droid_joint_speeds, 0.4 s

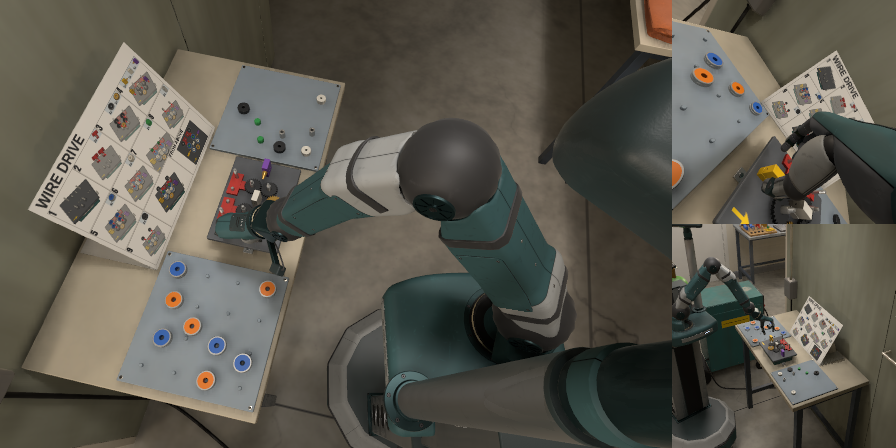R joints -66 33 120 -14 -19, 275 488 973, 21 0 -98, 16 99 3, 31, tips 15 15 125, 15 78 125, 6 44 74. Torso joints 728. Base. Camera -61 329 1827, 39 -5 -92, -2 -100 5

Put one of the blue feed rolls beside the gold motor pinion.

[-0.37, 0.07, 0.05, -0.07, 0.32, 0.68, 0.000, 0.000, 0.000, 0.000, 0.000, 0.000, 0.000, 0.000, 0.000, 0.000, 0.000, 0.000, 0.000]
